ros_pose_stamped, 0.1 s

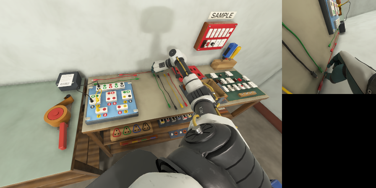R 544 -578 45, 54 -24 -81, 40 92 0, 6, tips 15 32 124, 15 62 125, 6 43 74, -10 40 66, -21 39 60. Base. Head -38 46. Camera 95 -55 578, 48 -42 -77, -61 -79 5
pose: {position: {x: 0.5443, y: -0.5783, z: 0.0447}, orientation: {x: 0.195, y: 0.931, z: -0.064, w: 0.301}}
gripper: {position: 0.0056}
thumb: {thumb_x: 0.0151, thumb_y: 0.0318, thumb_z: 0.1243}
index: {index_x: 0.0154, index_y: 0.0617, index_z: 0.1250}
middle: {middle_x: 0.0059, middle_y: 0.0432, middle_z: 0.0738}
ring: {ring_x: -0.0101, ring_y: 0.0403, ring_z: 0.0665}
little: {little_x: -0.0212, little_y: 0.0387, little_z: 0.0600}
base: {forward: 0.0000, left: 0.0000, turn_left: 0.000}
head: {pan: -0.662, tilt: 0.806}

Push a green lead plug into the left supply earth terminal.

pose: {position: {x: 0.5435, y: -0.5781, z: 0.0428}, orientation: {x: 0.195, y: 0.927, z: -0.064, w: 0.315}}
thumb: {thumb_x: 0.0151, thumb_y: 0.0322, thumb_z: 0.1244}
index: {index_x: 0.0155, index_y: 0.0613, index_z: 0.1251}
middle: {middle_x: 0.0057, middle_y: 0.0433, middle_z: 0.0736}
ring: {ring_x: -0.0101, ring_y: 0.0403, ring_z: 0.0660}
little: {little_x: -0.0210, little_y: 0.0386, little_z: 0.0600}
base: {forward: -0.0001, left: -0.0001, turn_left: 0.000}
